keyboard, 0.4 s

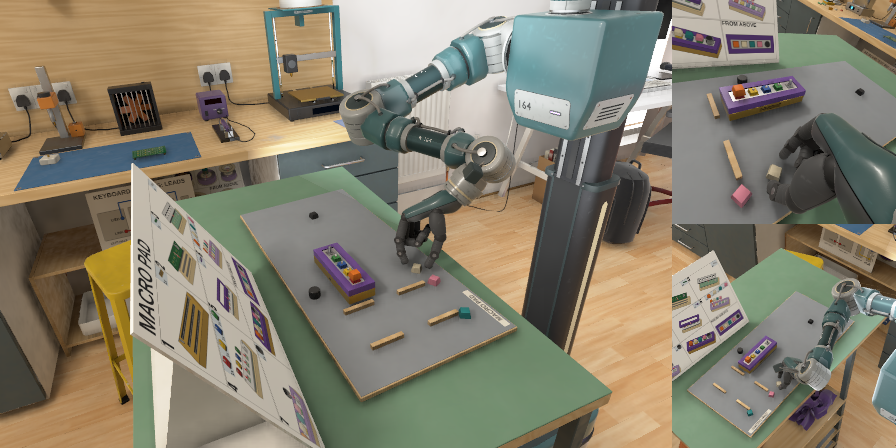R 126 469 688, -15 92 -37, -93 0 38, 16, tips 15 25 124, 16 69 125, 7 44 74, -10 40 66, -21 39 59. Base. Camera 501, -3 49 87, 100 6 0

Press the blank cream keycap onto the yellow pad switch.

> a1 f5 s2 x4 thumb 0 4 0 index -1 -2 0
